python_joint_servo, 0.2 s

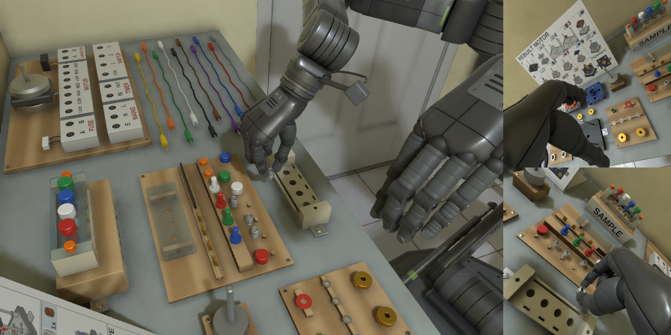R joints 107 60 -92 113 -115 73 -120, 535 -254 60, -4 1 -100, 100 -5 -4, 1, tips 15 34 125, 16 56 126, 6 43 69, -10 41 61, -21 40 56. L joints 115 17 -70 93 -111 103 -110, 530 12 240, 0 0 -100, -100 0 0, 96, tips 15 12 123, 21 -106 124, 4 -106 125, -13 -107 122, -28 -104 102. Torso joints 176. Camera 825 158 517, -39 -63 -67, -86 51 2
right.servo_j([1.868, 1.040, -1.613, 1.976, -2.002, 1.276, -2.087])
right.gripper.move(0.001)
right.move_thumb(0.015, 0.034, 0.125)
right.move_index(0.016, 0.056, 0.126)
right.move_middle(0.006, 0.043, 0.069)
right.move_ring(-0.010, 0.041, 0.061)
right.move_little(-0.021, 0.040, 0.056)
left.servo_j([2.007, 0.294, -1.230, 1.621, -1.935, 1.799, -1.921])
left.gripper.move(0.096)
left.move_thumb(0.015, 0.012, 0.123)
left.move_index(0.021, -0.106, 0.124)
left.move_middle(0.004, -0.106, 0.125)
left.move_ring(-0.013, -0.107, 0.122)
left.move_little(-0.028, -0.104, 0.102)
torso.move(0.176)

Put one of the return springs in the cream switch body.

right.servo_j([1.878, 1.092, -1.607, 2.051, -1.949, 1.378, -2.006])
right.gripper.move(0.000)
right.move_thumb(0.015, 0.039, 0.123)
right.move_index(0.017, 0.050, 0.124)
right.move_middle(0.006, 0.043, 0.070)
right.move_ring(-0.010, 0.041, 0.062)
right.move_little(-0.021, 0.039, 0.056)
left.servo_j([2.007, 0.294, -1.230, 1.620, -1.935, 1.799, -1.921])
